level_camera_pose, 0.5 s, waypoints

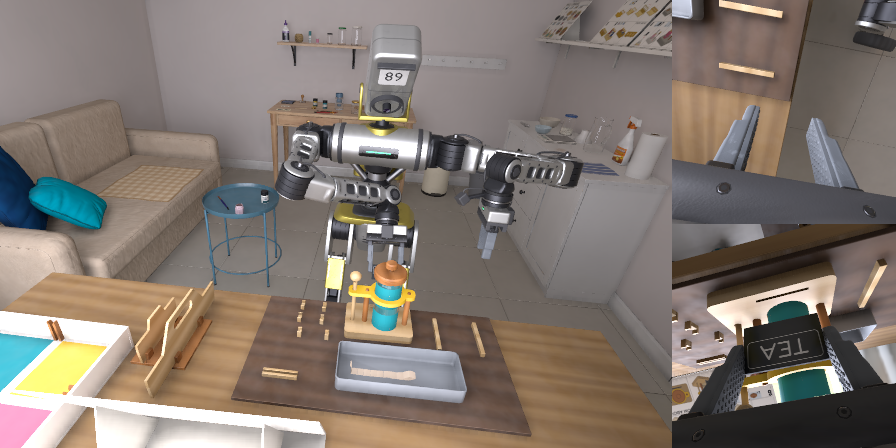R 160 595 848, -4 73 -68, 100 -2 -9, 69. L 394 490 799, -1 100 -9, 17 9 98, 44. Base. Camera 720, 2 48 88, 100 -4 0
R540649462496573432600498491069 L599622450499600491517509598044 B500500500

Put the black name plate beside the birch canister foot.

R540660451498567426600495493059
